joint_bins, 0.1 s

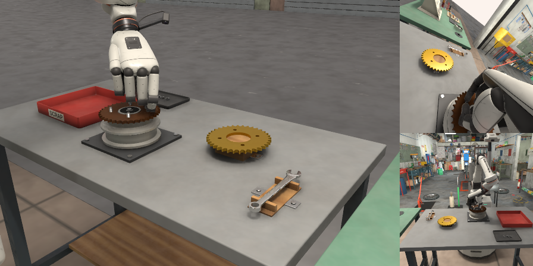R joints -11 26 88 -63 109 99, 592 -18 81, 0 1 -100, -45 -89 -1, 0, tips 24 51 154, 26 80 157, 9 62 95, -14 57 85, -30 58 77. Torso joints 409. Base. Camera 18 -751 409, 66 64 -39, 69 -73 -1

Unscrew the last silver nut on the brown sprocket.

127 114 148 129 95 115 0 128 128 128 128 128 128 128 128 127 128 128 127 128 129 127 128 128 128 128
